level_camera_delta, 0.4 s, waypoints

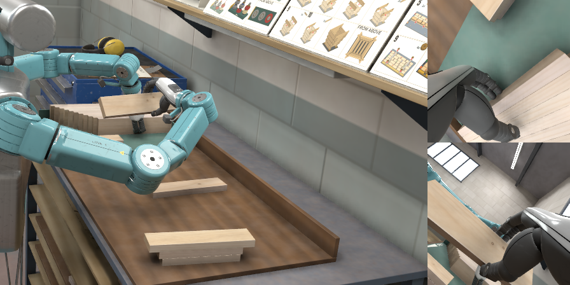R -134 483 1830, -49 62 61, -38 -79 48, 51, tips 15 14 125, 22 80 125, 4 81 125. L -217 631 2139, -12 61 78, -51 -72 47, 63, tips 15 -8 125, 21 -86 125, 4 -86 125. Base. Camera 696, 3 31 95, 100 -10 0

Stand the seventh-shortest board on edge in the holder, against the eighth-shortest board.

R500500500500500500485t503539489i499475495m500485497 L500496496500500500499t500498500i499499501m500501500 B499500500
